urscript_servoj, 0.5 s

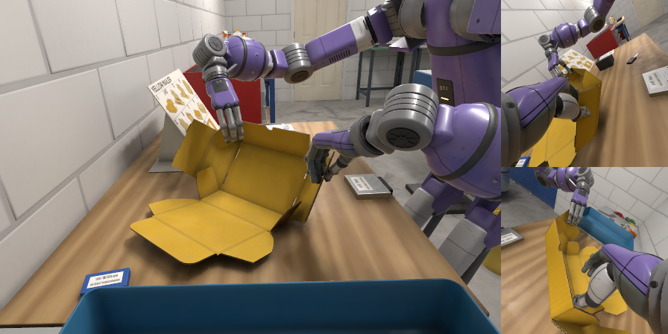R joints 84 25 -45 66 88 -93 -57, 544 -104 961, -14 0 -99, 0 100 0, 50, tips 15 15 124, 21 80 125, 4 79 125, -12 80 121. L joints 28 41 -3 119 84 -75 -44, 403 155 933, 10 -29 -95, -32 90 -30, 0, tips 19 -53 123, 20 -69 124, 3 -56 129, -12 -55 122. Torso joints 456. Base. Camera 650 695 1210, -16 -90 -39, -98 19 -4
servoj([1.4588, 0.4411, -0.7808, 1.1558, 1.5421, -1.6217, -0.9874]) # right
rq_move(123) # right
set_thumb([0.015, 0.015, 0.124]) # right
set_index([0.021, 0.080, 0.125]) # right
set_middle([0.004, 0.079, 0.125]) # right
set_ring([-0.012, 0.080, 0.121]) # right
servoj([0.4897, 0.7098, -0.0576, 2.0752, 1.4726, -1.3047, -0.7710]) # left
rq_move(255) # left
set_thumb([0.019, -0.053, 0.123]) # left
set_index([0.020, -0.069, 0.124]) # left
set_middle([0.003, -0.056, 0.129]) # left
set_ring([-0.012, -0.055, 0.122]) # left
set_torso([0.456])
set_base([0.000, 0.000, 0.0000])

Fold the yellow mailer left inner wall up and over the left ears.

set_thumb([0.015, 0.014, 0.124]) # right
set_middle([0.004, 0.079, 0.126]) # right
servoj([0.4319, 0.7474, -0.0428, 2.1361, 1.4266, -1.2657, -0.9979]) # left
set_thumb([0.017, -0.088, 0.100]) # left
set_index([0.021, -0.061, 0.122]) # left
set_middle([0.007, -0.023, 0.105]) # left
set_base([0.000, 0.000, -0.0002])
